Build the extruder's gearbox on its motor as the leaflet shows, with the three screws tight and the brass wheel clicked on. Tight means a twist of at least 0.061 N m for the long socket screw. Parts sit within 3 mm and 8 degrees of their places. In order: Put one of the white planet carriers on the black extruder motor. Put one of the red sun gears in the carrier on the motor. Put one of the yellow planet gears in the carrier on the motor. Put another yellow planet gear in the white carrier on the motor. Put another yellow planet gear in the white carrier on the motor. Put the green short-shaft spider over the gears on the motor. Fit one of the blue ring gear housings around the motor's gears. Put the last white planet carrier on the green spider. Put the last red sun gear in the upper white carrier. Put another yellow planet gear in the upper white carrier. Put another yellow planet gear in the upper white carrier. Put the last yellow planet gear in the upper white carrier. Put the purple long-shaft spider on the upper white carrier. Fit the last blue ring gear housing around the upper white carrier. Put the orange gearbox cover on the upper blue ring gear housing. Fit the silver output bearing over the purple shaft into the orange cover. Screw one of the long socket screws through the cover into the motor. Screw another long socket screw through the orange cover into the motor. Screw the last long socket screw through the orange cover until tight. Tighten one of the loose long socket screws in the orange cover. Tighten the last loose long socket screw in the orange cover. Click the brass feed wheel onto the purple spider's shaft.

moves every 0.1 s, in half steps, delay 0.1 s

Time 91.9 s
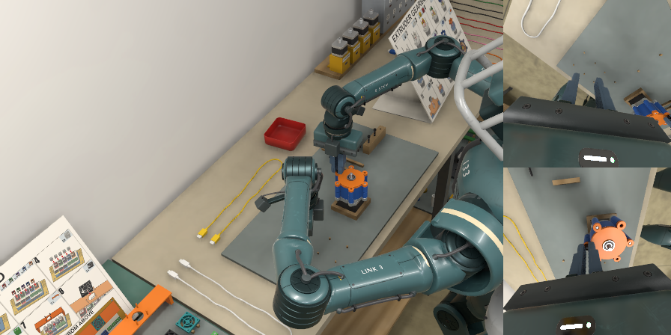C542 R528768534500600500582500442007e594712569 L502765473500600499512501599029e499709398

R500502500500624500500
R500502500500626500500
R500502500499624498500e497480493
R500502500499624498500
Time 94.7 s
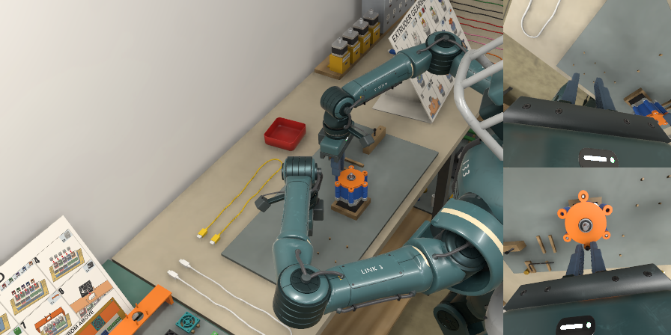C542 R528769533501600500463500407014e594708568 L502765473500600499512501599029e499709398

R500500500500376500500
R500500500500376500500
R500500500498376501500
R500500500497376499500
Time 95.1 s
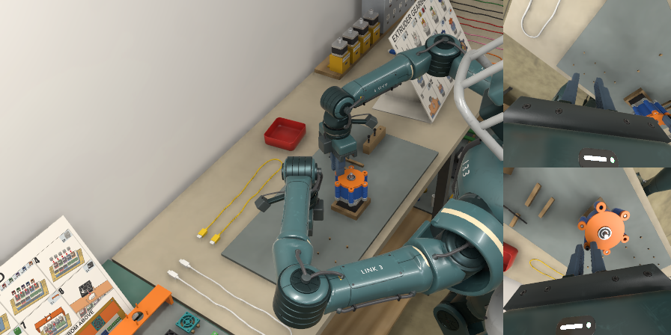C542 R528769533501600500549500413014e594710568 L502765473500600499512501599029e499709398

R499500503500376500500
R498502501500374500500
R500502500500374500500
R500500500500376500500
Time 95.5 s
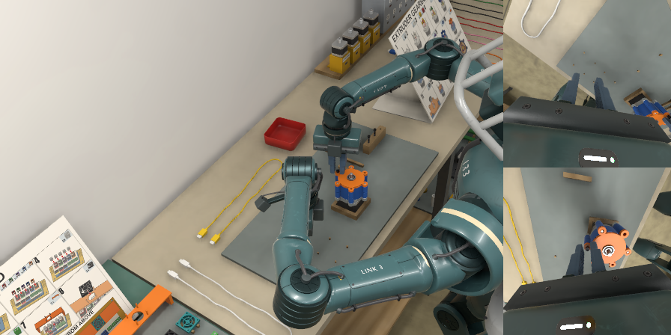C542 R528769534501600499599499484014e594713569 L502765473500600499512501599029e499709398

R500500500500376500500
R499500498500376500500
R497500499500374500500
R498500501500374500500
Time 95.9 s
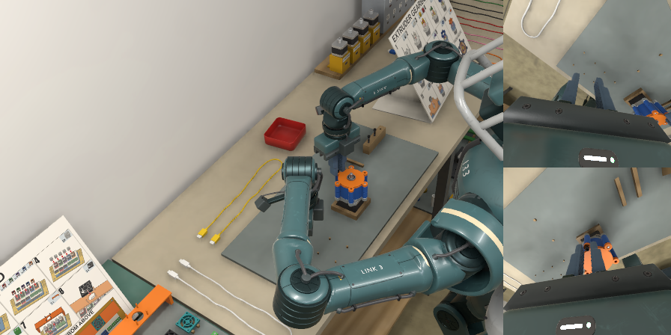C542 R528769534501600500574499567014e593715569 L502765473500600499512501599029e499709398

R500500500500376500500e500500500
R502500499500376500500
R499500498500382500500
R500500500500424500500
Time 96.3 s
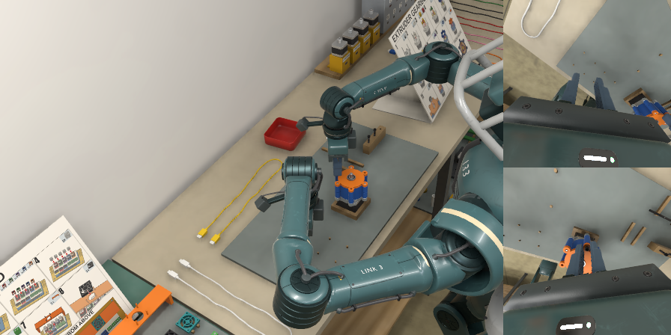C542 R528769534501600500494500600014e593716569 L502765473500600499512501599029e499709398

hold
R500500500500496500500
hold
hold
R500500500500500500486
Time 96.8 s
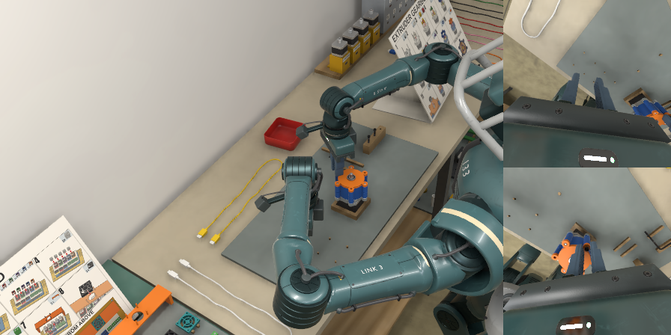C542 R527769534501600500472500596014e593716569 L502765473500600499512501599029e499709398

hold
hold
R500500500
R500500500500510500500
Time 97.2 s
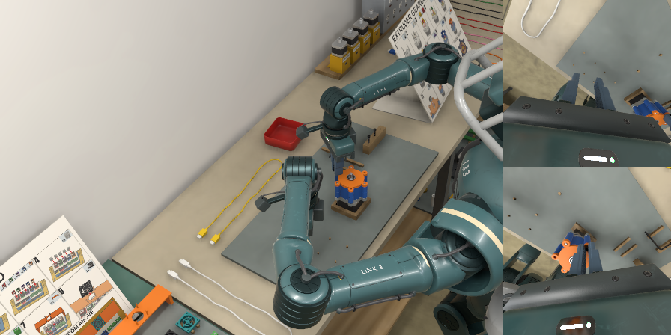C542 R528769533501600500472500596007e593716569 L502765473500600499512501599029e499709398

R500500500500550500500
R500500500500594500500
R501500502500618500500
R501500502500624500500
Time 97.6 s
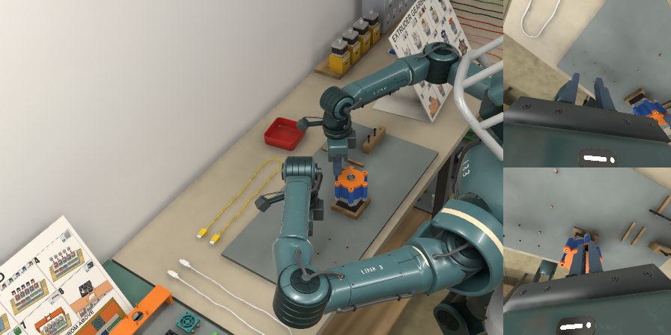C542 R528769534501600500517500599007e593716569 L502765473500600499512501599029e499709398

R500500500500626500500
R502500499500626500500e499488498
R502500499500624500500
R502500499500624500500
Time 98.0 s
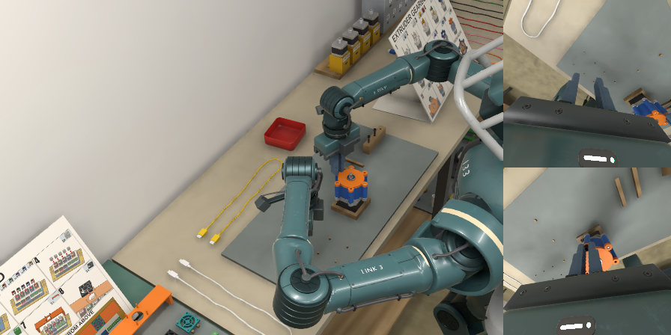C542 R528769534501600500588499548007e593715569 L502765473500600499512501599029e499709398

R502500499500624500500
R502500499500626500500
R501500497500624500500
R501500497500624500500
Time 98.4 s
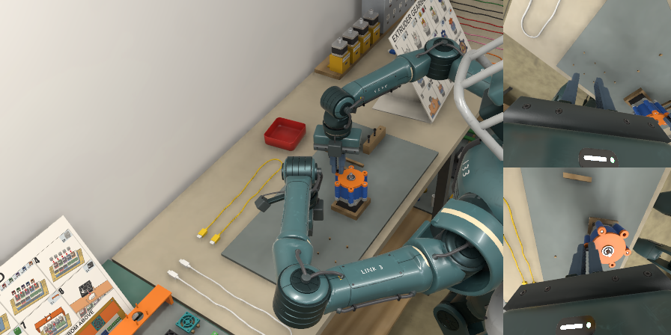C542 R528769534501600500593499462007e594713569 L502765473500600499512501599029e499709398

R501500497500626500500e501484497
R499500498500626500500
R499500498500624500500
R499500498500624500500
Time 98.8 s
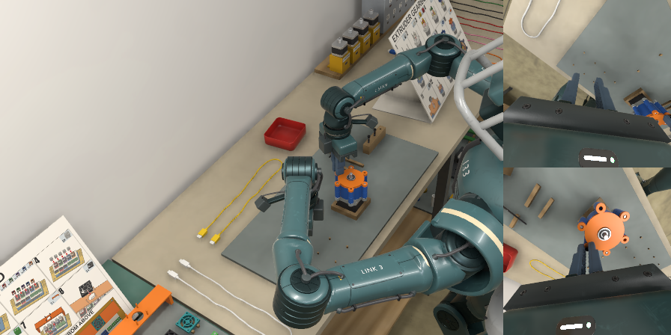C542 R528769534501600500528499404007e594710568 L502765473500600499512501599029e499709398

R499500498500624500500
R499500498500624500500
R499500498500626500500
R497498499500624500500
